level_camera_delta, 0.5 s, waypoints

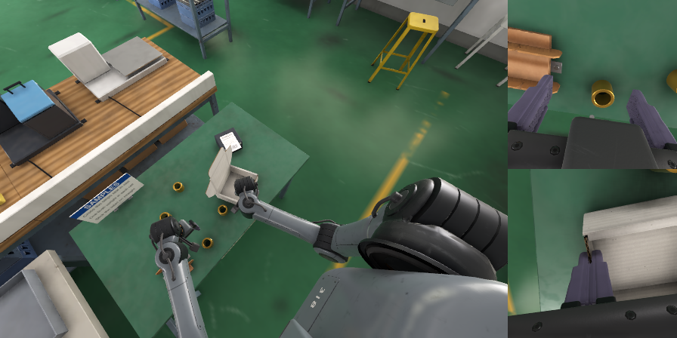R -25 879 269, 4 99 11, -93 0 36, 3. L -272 820 82, 0 100 0, 66 0 75, 94. Base. Head -48 65. Camera 1743, 0 90 43, 100 0 0

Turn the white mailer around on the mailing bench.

R505502485500520500523 L500500500
